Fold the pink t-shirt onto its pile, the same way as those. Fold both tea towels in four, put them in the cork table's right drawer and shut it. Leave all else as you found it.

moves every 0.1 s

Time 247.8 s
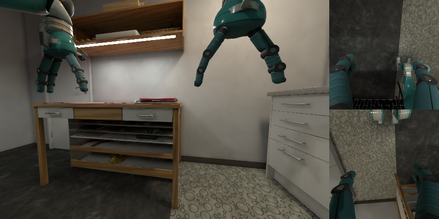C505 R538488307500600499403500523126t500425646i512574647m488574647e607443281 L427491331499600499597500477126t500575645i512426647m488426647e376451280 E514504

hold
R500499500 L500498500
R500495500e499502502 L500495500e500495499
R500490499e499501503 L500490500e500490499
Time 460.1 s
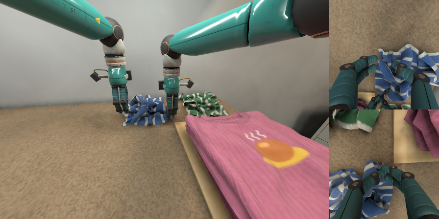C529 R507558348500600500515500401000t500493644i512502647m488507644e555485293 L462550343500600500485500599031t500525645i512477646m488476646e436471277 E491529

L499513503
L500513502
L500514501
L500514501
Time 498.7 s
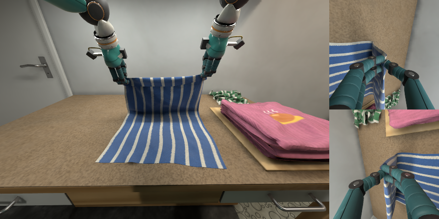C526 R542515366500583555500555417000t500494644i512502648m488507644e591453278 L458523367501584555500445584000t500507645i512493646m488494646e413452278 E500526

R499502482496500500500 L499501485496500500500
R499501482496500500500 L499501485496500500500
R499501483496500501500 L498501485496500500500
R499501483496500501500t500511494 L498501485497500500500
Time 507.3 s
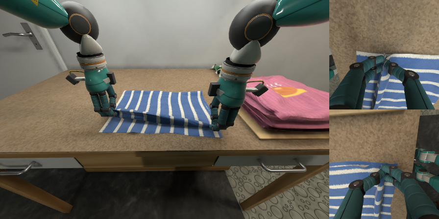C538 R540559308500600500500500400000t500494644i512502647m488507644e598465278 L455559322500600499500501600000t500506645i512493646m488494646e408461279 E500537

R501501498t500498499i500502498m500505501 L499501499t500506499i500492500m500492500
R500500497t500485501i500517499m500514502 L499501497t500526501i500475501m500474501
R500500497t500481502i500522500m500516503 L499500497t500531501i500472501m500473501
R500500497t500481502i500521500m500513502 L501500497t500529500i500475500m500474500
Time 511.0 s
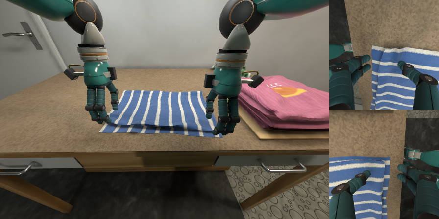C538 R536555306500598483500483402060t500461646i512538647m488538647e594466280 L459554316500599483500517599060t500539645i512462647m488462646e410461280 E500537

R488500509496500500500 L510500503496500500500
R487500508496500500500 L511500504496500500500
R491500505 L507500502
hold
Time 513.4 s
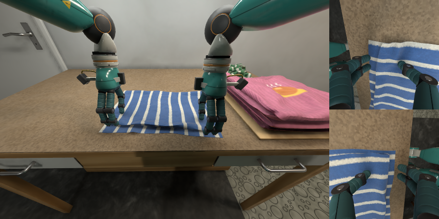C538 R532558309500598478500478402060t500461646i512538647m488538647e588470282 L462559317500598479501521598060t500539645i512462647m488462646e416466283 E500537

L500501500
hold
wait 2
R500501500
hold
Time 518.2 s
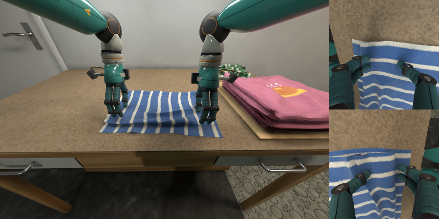C538 R532558320500598478500478402060t500461646i512538647m488538647e581474284 L462559328500598478500522598060t500539646i512462647m488462646e424471285 E500537

R500500503 L500501506
R499500503 L500501508
R500501503 L501500508t500501499
R500501503 L501500508
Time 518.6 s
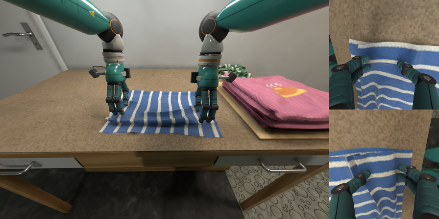C538 R532558322500598478500478402060t500461646i512538647m488538647e580474284 L462559331500598478500522598059t500538646i512462647m488462646e427472285 E500537

R500500503 L500501508
R500500504 L500501508
R500500504 L500500508
R500500503 L500500507t500501501
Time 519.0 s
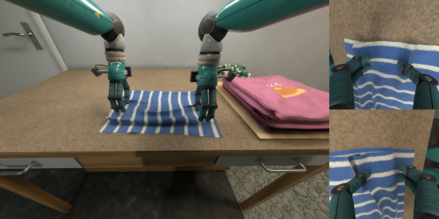C538 R532558323500598478500478402060t500461646i512538647m488538647e579475284 L462560334500598478500522598059t500539645i512462647m488462646e431474286 E500537

R500500503 L500500507t500500501
R500501503 L500500508
R500501503t500500499 L500501509
R500500503t500501500 L500501508
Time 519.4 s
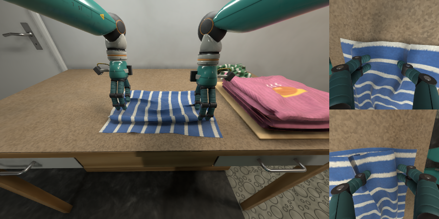C538 R532558324500598478500478402060t500461645i512538647m488538647e578475285 L462560338500598478500522598059t500538646i512462647m488462646e436477286 E500537

R500500503 L500500508t500501500
R500500503 L500500508
R500500503t500499500 L500500508t500502500
R500500504 L500500508
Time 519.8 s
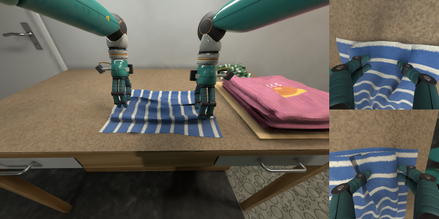C538 R532558326500598478500478402059t500462645i512538647m488538647e577475285 L462559341500598478500522598059t500538646i512462647m488462646e443480286 E500537

R500500504 L500500506t500502500
R500500503 L500501502500500500500t500501500
R500500502
hold
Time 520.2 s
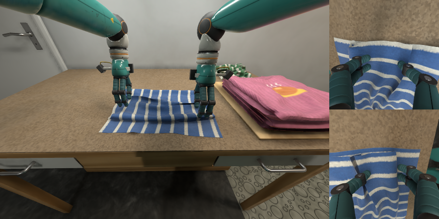C538 R532558327500598478500478402060t500461645i512538647m488538647e576476285 L462559343500598478500522598060t500540646i512462647m488462646e450483285 E500537

Lt500499500
R500501501
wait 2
R500500500
hold
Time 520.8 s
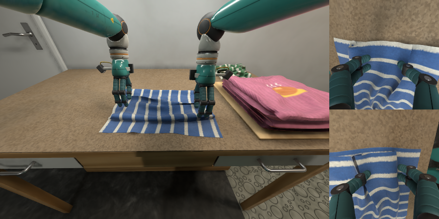C538 R532559327500598478500478402059t500461645i512538647m488538647e575476285 L462560343500598478500522598059t500539646i512462647m488462646e450483285 E500537

hold
L500501500
hold
Lt500501500
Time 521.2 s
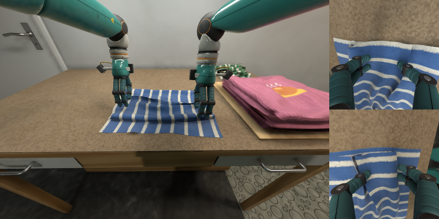C538 R532558327500598478500478402060t500461645i512538647m488538647e575476285 L462560343500598478500522598059t500539645i512462647m488462646e450483285 E500537

Rt500499501
hold
R500500501 L500501501e497500501
R500500504 L500501503502500500500e489497502
R500501507 L500502504503500499500e484494502
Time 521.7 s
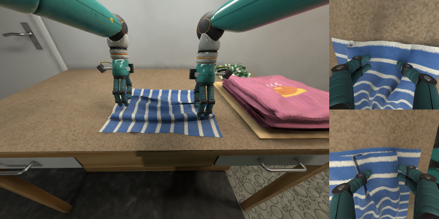C538 R532558328500598478500478402059t500461646i512538647m488538647e575476285 L462560344500598480500520598058t500538645i512462647m488462646e448482285 E500537

R500500508 L500501505504500499500e486494502
R500501506 L500502505504500500500t500502500e489496501
R500500507t500499500 L500501505504500500500e491497501
R500501507 L500501505504500500500t500503500e493497501
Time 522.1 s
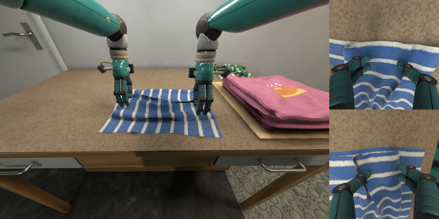C538 R532558331500598478500478402059t500462646i512538647m488538647e572477286 L462560346500599485500515599059t500538645i512462647m488462646e443480286 E500537

R500501507t500498499 L500502505504500500500e494497501
R500500505 L500501504e495498501
Le497500501
hold
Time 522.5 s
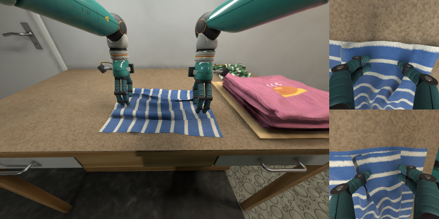C538 R532558333500598478500478402060t500461645i512538647m488538647e570478286 L462560347500599489500511599060t500539645i512462647m488462646e441479286 E500537

hold
Lt500501501
Rt500500501
R500501500
R500502500
Rt500501500
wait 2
R500501501 L500501503501500500500t500499500
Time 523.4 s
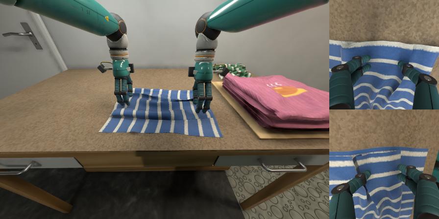C538 R532558333500598478500478402060t500461646i512538647m488538647e570478286 L462560347500599489500511599060t500540646i512462647m488462646e441479286 E500537

L500501506502500500500
R500501502 L500501507503500500500
R500501503t500499500 L500501507503500500500t500501499
L499501506502499500500
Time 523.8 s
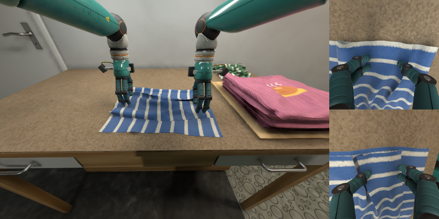C538 R532558334500598478500478402058t500463645i512538647m488538647e568478286 L462561350500600492500508600059t500538646i512462647m488462646e442480286 E500537

R500501502 L500501506502500500500
R500501503t500497500 L500501507502500500500e510503498
Rt500496500 L500501507503500500500e511504498
R500501502 L501500507503500500500t500500501e509504498
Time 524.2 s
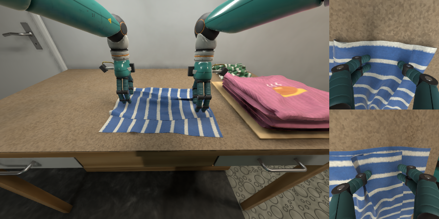C538 R532559335500598478500478402058t500463645i512538647m488538647e567479286 L462561353500600496500504600060t500539645i512462647m488462646e446481285 E500537

R500500503t500496501 L500500506502500500500e510504498
R500501502t500497501 L500502506502500500500e515507498
R500501502 L500501507e518507497
L500501503501500500500e512505497
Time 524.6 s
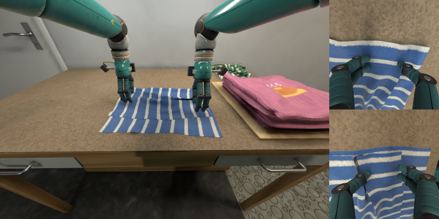C538 R532558336500598478500478402059t500462645i512538647m488538647e566479286 L462561356500600500500500600059t500539646i512462647m488462646e452484285 E500537

hold
Rt500496500 Lt500501500
Rt500496500
hold
hold
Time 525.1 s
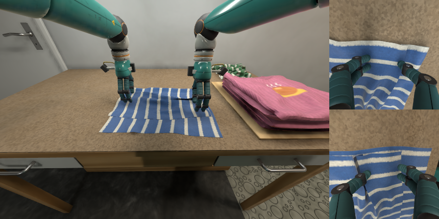C538 R532559336500598478500478402059t500461645i512538647m488538647e565479286 L462561356500600500500500600060t500539646i512462647m488462646e453484284 E500537

R500495501503500500500 L500494502501500500500e479488505
R500489500506500500500 L500487502502500501500e466478507
R500486500507500500500t500499500 L500484501e471479505
R500489499507501500500t500502500e517483499 L500488498502500500500e480485502
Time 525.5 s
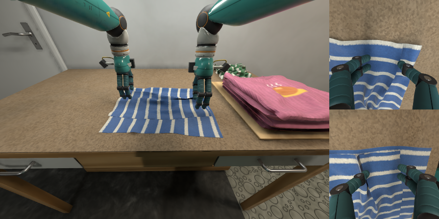C538 R532555336500599486500486401063t500458646i512538647m488538647e572474286 L462557356499600502500498600060t500539646i512462647m488462646e443478286 E500537

R501493499507501500500t500503500e515486499 L500492498503500500500e480487501
R501494500507500500500 L498493496503500500500e477485500
R502501499506500500500 L497499490503500500500e474486499
R503499500506500500500 L496498487503500500500e470483498
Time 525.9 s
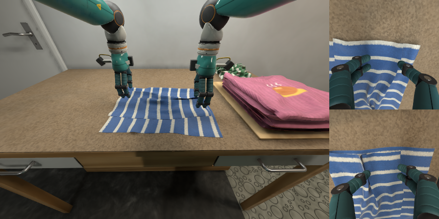C538 R533553336500600496499496400060t500461646i512538647m488538647e578470285 L462555354499600507500493600060t500539646i512462647m488462646e432471286 E500537

R504497500506500500500 L495496484503500500500e471482496
R504501498505500500500 L494499480503500499500e472485494
R505499499506500500500 L494497480504500499500e474484493
R505499499506499500500 L494498479503500500500
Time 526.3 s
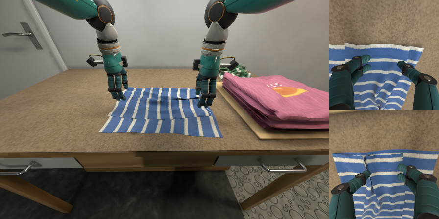C538 R535552336500600505499505400060t500461646i512538647m488538647e583467284 L459553346500599513500487599060t500539646i512462647m488462646e420464284 E500537

R505502498506500500500 L494501479502500500500
R504500499506500500500 L495499482503500500500
R503499500506500500500 L495499484503500500500
R503500500506500500500 L496500488503500500500
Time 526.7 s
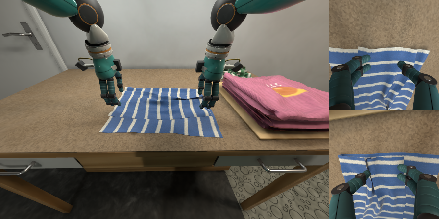C538 R536552336500599515500515401060t500461646i512538647m488538647e588465282 L457553338499598517499483598060t500539646i512462647m488462646e412459281 E500537

R502501499505500500500 L498502493503500500500
R500504499503500500500 L499505497
R500509500 L499509499
R500515500 L500515500
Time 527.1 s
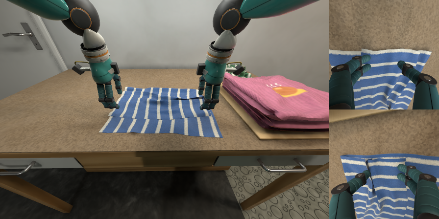C538 R537554336500598520500520402060t500461646i512538647m488538647e589465282 L456555336500598520499480598060t500539646i512462647m488462646e410459280 E500537

R501513500 L500513500
R500506500 L501506500
hold
hold
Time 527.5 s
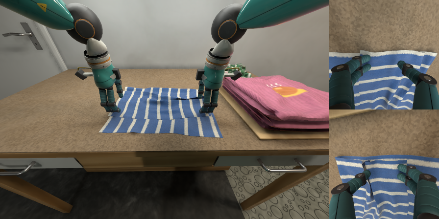C538 R537558336500598520500520402060t500461646i512538647m488538647e589468282 L456558336499598520499480598060t500539646i512462647m488462646e411461281 E500537

hold
hold
R500501500 L500501500
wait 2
R500501500
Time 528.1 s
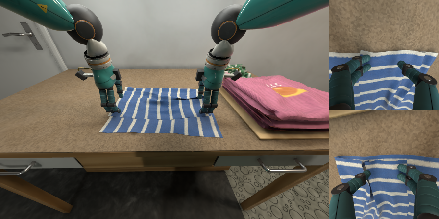C538 R537558336500598519500519402060t500461646i512538647m488538647e589468282 L456558336500598520499480598060t500539646i512462647m488462646e411461281 E500537

L500501500
hold
L500501501
R500501500
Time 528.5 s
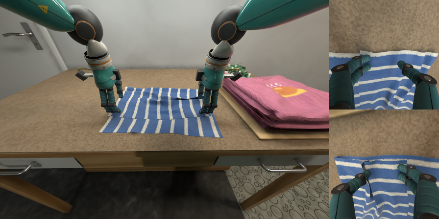C538 R537558336500598519500519402060t500461646i512538647m488538647e589468282 L456559336499598520500480598060t500539646i512462647m488462646e411461281 E500537

L500501500
R500501501
hold
R500501500 L500501500
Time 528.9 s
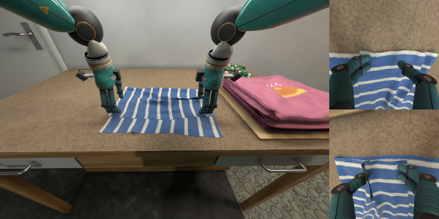C538 R537558336500598519500519402060t500461646i512538647m488538647e588468282 L456559336500598520499480598060t500539646i512462647m488462646e411461281 E500537

hold
hold
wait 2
R500501500 L500501500
hold
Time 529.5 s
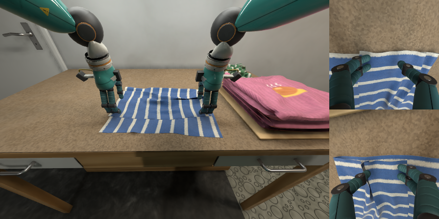C538 R537559336500598519500519402060t500461646i512538647m488538647e588468282 L456559336500598520499480598060t500539646i512462647m488462646e411462281 E500537

L500501501
hold
L500501500
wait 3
Rm500501500
R500501497 L500500498
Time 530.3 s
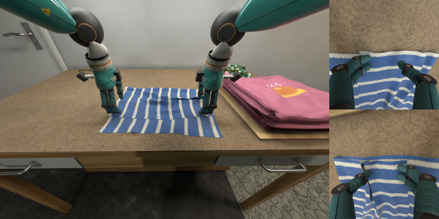C538 R537559336500598519500519402060t500461646i512538647m488537647e588468282 L456560336499598520500480598060t500539646i512462646m488462646e412462281 E500537

R501501494 L500501495
R501501492i500502500 L500501494
R501501492m500502500 L499501494
R501501492 L500501494i500498501m500499501
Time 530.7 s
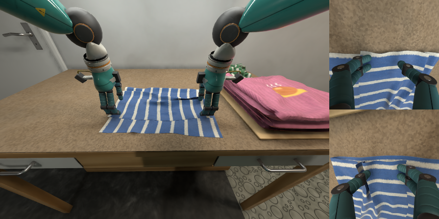C538 R537559333500598519500519402059t500461646i512537646m488537646e590468282 L456560334500598520499480598058t500539646i512464646m488463646e410461280 E500537

R501502493i500503500m500503500 L500501494i500497501m500498501
R500502493 L500501494
R500502492 L500502494i500496500
R501502491i500504500m500504500 L500502494i500495500m500497500
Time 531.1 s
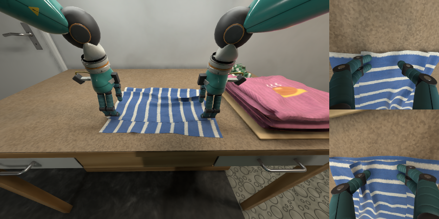C538 R537559330500598519500519402058t500461646i512536646m488536646e591467281 L456560332500598520500480598058t500539646i512465647m488464647e409461280 E500537

R501502491 L500502493m500496500
R501502492i500505501m500505501 L499502493i500494500
R501502492 L499502493m500495501
R501502492i500506501 L500502493i500494501
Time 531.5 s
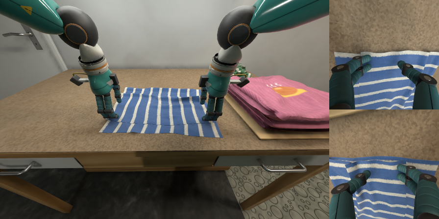C538 R537559327500598519499519402059t500461646i512537646m488537646e593467280 L456560329500598520500480598059t500539646i512463646m488463646e408460279 E500537

R501502491m500505501 L500502493
R501502491m500505501 L500502493m500495501
R501503491i500506501 L500502493m500494500
R502502492501500500500m500506501 L500502493i500494501
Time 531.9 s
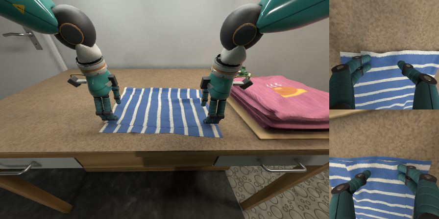C538 R538559323500598519499519402059t500461646i512537646m488537647e595466280 L456560327500598520499480598059t500539646i512462647m488463647e407459279 E500537

R502502491 L499502493
R502503491 L499502493
R501503492 L500502493
R501503494
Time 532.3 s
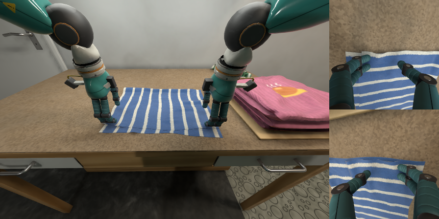C538 R538559320500598520499520402060t500461646i512538647m488538647e596466279 L456560324500598520499480598060t500539646i512462647m488461647e406459278 E500537

hold
Rm500506500 Li500495500m500497500
Lm500498500
hold
hold
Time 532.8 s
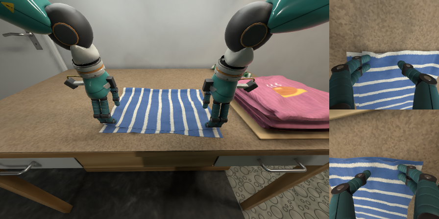C538 R538559320500598520499520402060t500461646i512538647m488538647e596466279 L456560324500598520500480598060t500539646i512462647m488461646e406459278 E500537

R501503496i500506500m500505500 L500502496
R501503494 L500502493
R501503492m500504500 L500502492m500499501
R500503492 L500502493
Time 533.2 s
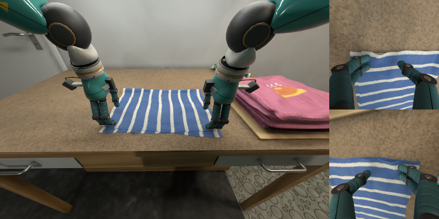C538 R538559318500598520499520402061t500461646i512538646m488539646e597466278 L457560322500598520500480598061t500539646i512462646m488461646e406458278 E500537

R500502492i500505501 L499502493
R501502492 L499502492
R501502493m500503501 L499502492m500497500
R500503493 L500502492
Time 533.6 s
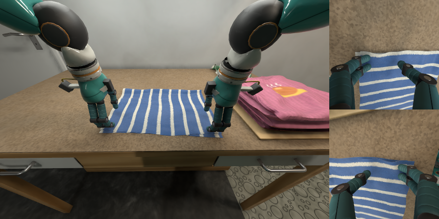C538 R538559315500598520499520402061t500461646i512539647m488540646e598465278 L456559319500598520499480598060t500539646i512461646m488463647e404458277 E500537

R500503492 L500502492
R500503492 L500503492
R500503492 L500503492i500497501
R500503492 L500502492m500496500
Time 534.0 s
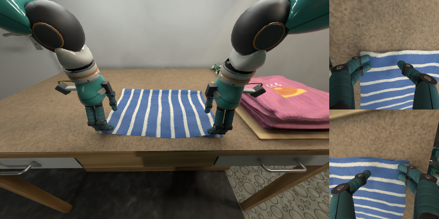C538 R538559313500598520499520402060t500461646i512538647m488538647e599465278 L457559316500598520499480598060t500539646i512462646m488463647e404458277 E500537

Rm500504500
Ri500504501
hold
hold
R501502499
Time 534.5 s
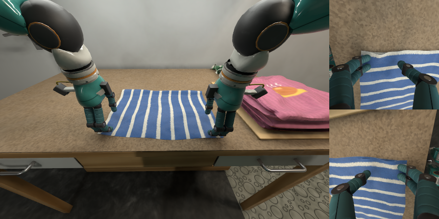C538 R538559312500598520499520402060t500461646i512538647m488538646e599465278 L457559315500598520500480598060t500539646i512462647m488462646e403458277 E500537

R501496499 L499496499
R501483499500499500500 L499483499
R500471501499499500500i500502500m500501500 L500471500500501500500i500499500m500499501
R500467502496500500500i500498499m500498500 L499467501497501500500i500502499m500502500e497478494
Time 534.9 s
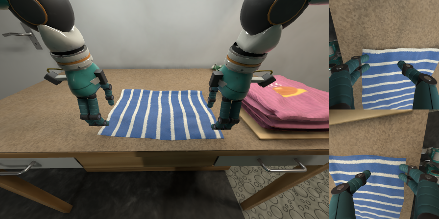C538 R538550311500598518500518402063t500461646i512542648m488541647e600461277 L456550315500598519500481598063t500539646i512459647m488459647e401453275 E500537

R501469504494500500500i500497499m500497500 L498469502494500500500i500503499e498480495
R501470507494500500500i500497499 L496469504493500500500e497483495
R502470510493500500500 L494469506493500500500e497486494
R503470511493500500500 L492469508493500500500m500501500e497488495
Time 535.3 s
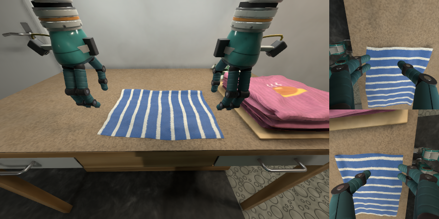C538 R539538314500600510500510400061t500461646i512539646m488539647e600453276 L455538316500599510500490599061t500539646i512461646m488461647e400445273 E500537

R503470513493500500500 L490469509493500500500e498489495
R504473515493500500500 L489472509493500500500
R503476514495500500500 L491475509495500500500
R502490506 L495490504
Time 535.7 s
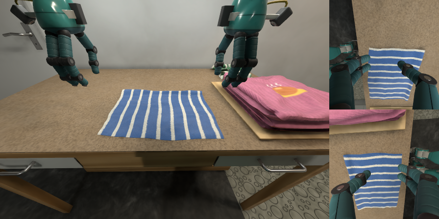C538 R540525320500600500500500400060t500461646i512539646m488538647e598449276 L450525320500600501500499600060t500539646i512461646m488462647e400441271 E500537

hold
R499500500500500500500 L500500500
hold
R500501500
hold
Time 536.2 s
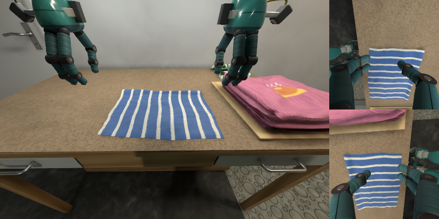C538 R540525320500600500500500400060t500461646i512539646m488538647e598449276 L450525320500600501500499600060t500539646i512461646m488462647e400441271 E500537

R501502502 L499501501
L499501502
hold
hold
